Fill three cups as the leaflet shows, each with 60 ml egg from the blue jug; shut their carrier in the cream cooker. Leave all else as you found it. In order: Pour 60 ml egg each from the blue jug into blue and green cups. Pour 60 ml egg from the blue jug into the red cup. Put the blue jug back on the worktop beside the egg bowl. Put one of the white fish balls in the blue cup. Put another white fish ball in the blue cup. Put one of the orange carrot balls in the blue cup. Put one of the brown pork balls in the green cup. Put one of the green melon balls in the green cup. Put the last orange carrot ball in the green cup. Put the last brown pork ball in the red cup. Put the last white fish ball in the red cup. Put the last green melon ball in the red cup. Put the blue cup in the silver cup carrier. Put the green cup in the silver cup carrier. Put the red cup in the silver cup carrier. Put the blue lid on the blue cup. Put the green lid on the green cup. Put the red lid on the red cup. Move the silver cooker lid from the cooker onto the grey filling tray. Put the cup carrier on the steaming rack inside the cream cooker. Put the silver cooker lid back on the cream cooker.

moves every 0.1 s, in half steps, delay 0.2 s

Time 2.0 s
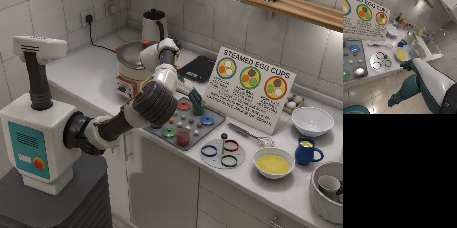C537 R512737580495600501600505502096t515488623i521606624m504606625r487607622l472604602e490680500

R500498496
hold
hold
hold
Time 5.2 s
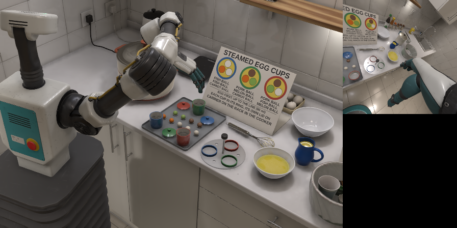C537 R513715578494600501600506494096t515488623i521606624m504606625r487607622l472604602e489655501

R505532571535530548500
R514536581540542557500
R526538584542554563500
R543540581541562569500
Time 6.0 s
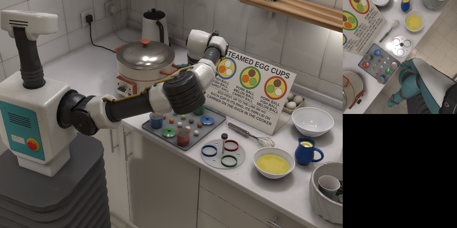C537 R521729608451560564552578466096t515488623i521606624m504606625r487607622l472604602e511679509

R584558506515564549500
R569552495509552539500
R549538491506536524500
R526518494503520512500
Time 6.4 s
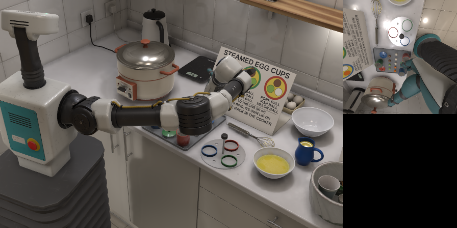C537 R541741615473529592494595468096t515488623i521606624m504606625r487607622l472604602e517697509

R508504497502508504500
R498498500
hold
hold
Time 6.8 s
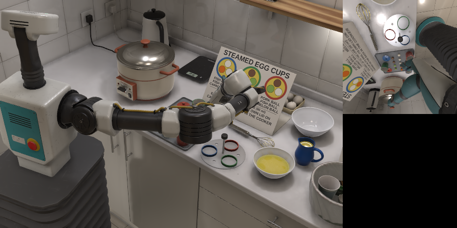C537 R549746613487524596477594474096t515488623i521606624m504606625r487607622l472604602e518703508

hold
hold
R496496498
hold
hold
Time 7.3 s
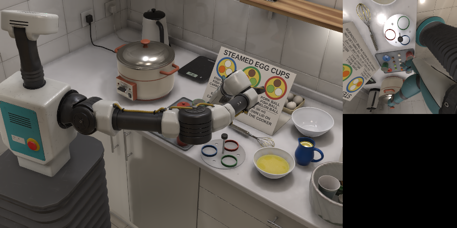C537 R549746613487524596477594474096t515488623i521606624m504606625r487607622l472604602e518703508

hold
R498494500502502500500
R500490506506508504500
R503482514511516513500
R510470523519524521500
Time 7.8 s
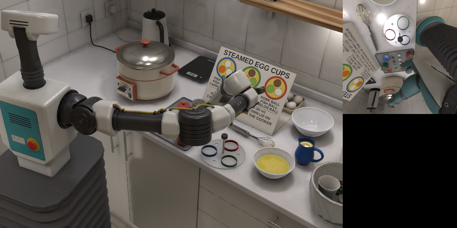C537 R549746613487523596477594474096t515488623i521606624m504606625r487607622l472604602e518704507

R518460527524534530500
R526454530529544538500
R536448527535550548500
R549444521540556561500
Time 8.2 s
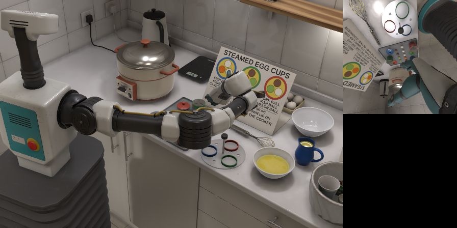C537 R553740618502510599460591492096t515488623i521606624m504606625r487607622l472604602e518706506

R561448512543560571500
R568458501545562581500
R573474489544562589500
R575492481543560599500
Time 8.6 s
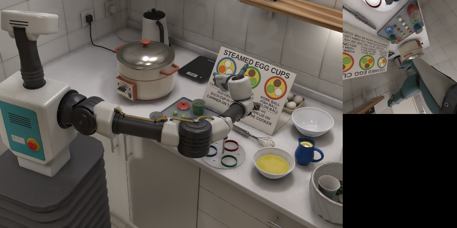C537 R565729622542494591430562536096t515488623i521606624m504606625r487607622l472604602e518713505

R572512475543558603500
R562534472541554605500
R550552473541550607500
R534566476535544603500
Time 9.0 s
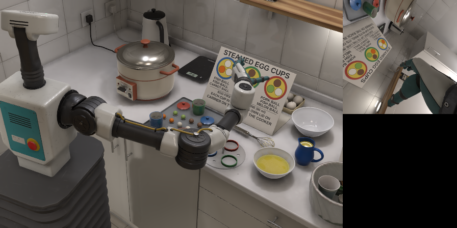C537 R583728618576514564437493577096t515488623i521606624m504606625r487607622l472604602e517724504

R517572483531540598500
R503574488528534592500
R492570493522528582500
R484564499517524569500
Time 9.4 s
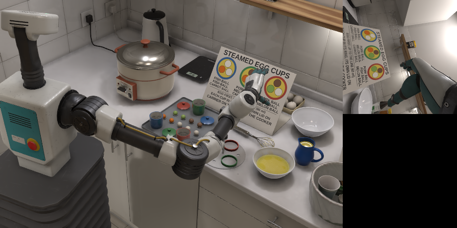C537 R591744612566558548493441581096t515488623i521606624m504606625r487607622l472604602e515734505

R480552501514520557500
R480538501511514545500
R484524501506508530500
R488510501501504514500
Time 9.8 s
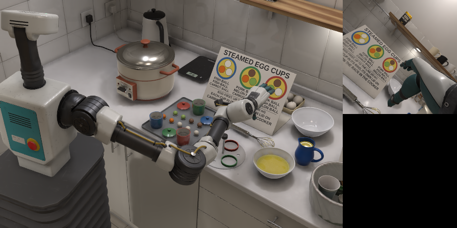C537 R588759612537579548540439569096t515488623i521606624m504606625r487607622l472604602e513741507

hold
R496496500500500500500
hold
hold
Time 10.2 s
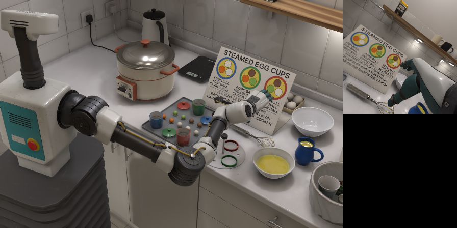C537 R585763612527583549551444565096t515488623i521606624m504606625r487607622l472604602e513743507

R500500498496500506500t500501500i500499500r500496500l500497502
R504504496493500516500t500510503i500495502m500497501
R508508495490500523500t500503501i500497501m500496500l500498501
R511512493486498529500
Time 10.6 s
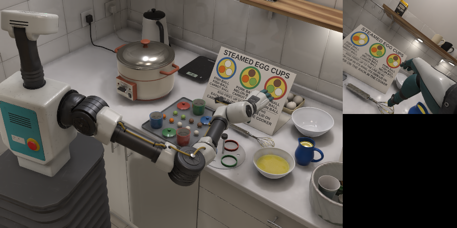C537 R586763612526584548552446566096t515488623i521605624m504606625r488605622l472604603e513743508

R510514495486498531500
R510514495486498531500
R510514495484498533500
R510514495484498533500
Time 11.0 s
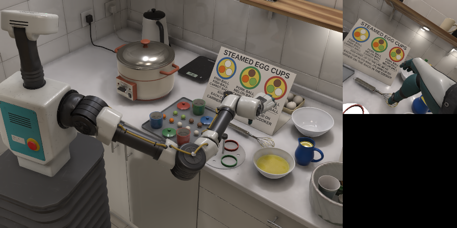C537 R588767610508591541561463570095t515492624i521602625m504602625r488603622l472600605e514745516

R510514495486498531500
R510514495486498529500
R506510494489500521500
R500506496491500515500
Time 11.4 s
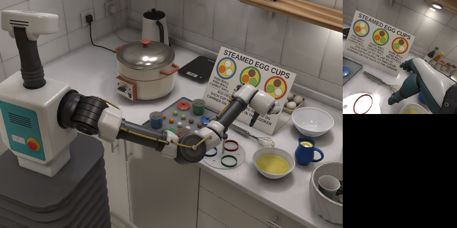C537 R590771609484594531566487574096t515492624i521602625m504602625r488603622l472599605e515746534

R498500496495500508500
hold
hold
R494496498
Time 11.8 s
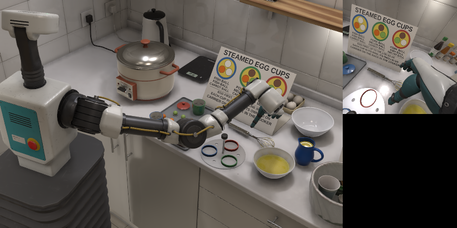C537 R591773608472593525566500575096t515492624i521602625m504602625r488603622l472599605e516741547

hold
hold
hold
hold
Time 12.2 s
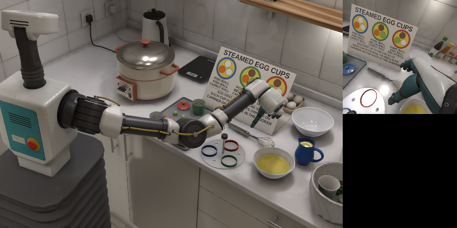C537 R591773608472593525566500575096t515492624i521602625m504602625r488603622l472599605e516741546

hold
R494494496
hold
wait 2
B500498500
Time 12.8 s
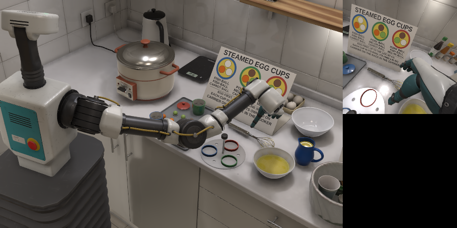C537 R591773608472593525566500575096t515492624i521602625m504602625r488603622l472599605e516741546

B500492500
B501484499
B501475499
B501468499
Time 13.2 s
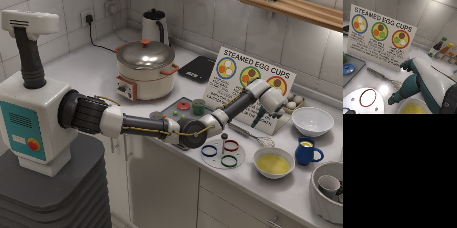C537 R592772607472593525566500575096t515492624i521602625m504602625r488603622l472599605e517741545

B501462498
B501457498
B501455498
B501454498
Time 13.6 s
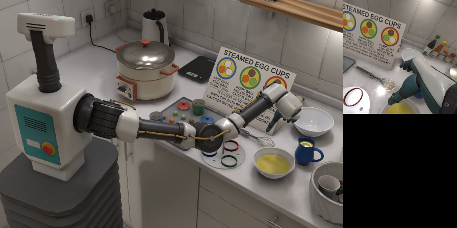C537 R607773600472593525566500575096t515492624i521602625m504602625r488603622l472599605e530741540

B501455498
B501457498
B501462498
B501468499
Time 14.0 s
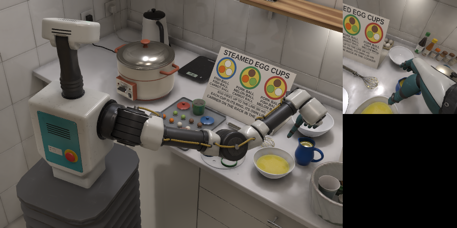C537 R626773591472593525567500574096t515492624i521602625m504602625r488603622l472599605e548741531

B501475499
B501483499
B500492499
hold
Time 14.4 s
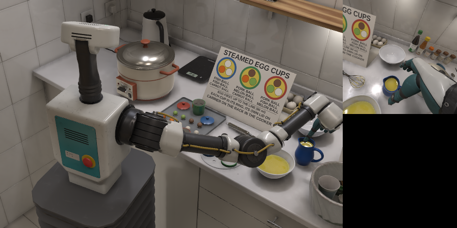C537 R638773585472593525567500574096t515492624i521602625m504602625r488603622l472599605e561742525

hold
hold
hold
hold
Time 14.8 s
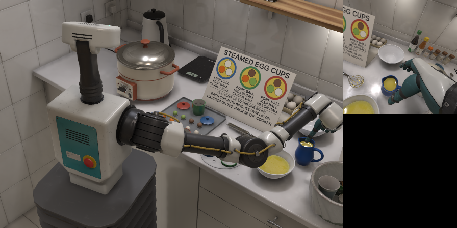C537 R638772585473593525567500574096t515492624i521602625m504602625r488603622l472599605e563742523

hold
hold
hold
hold
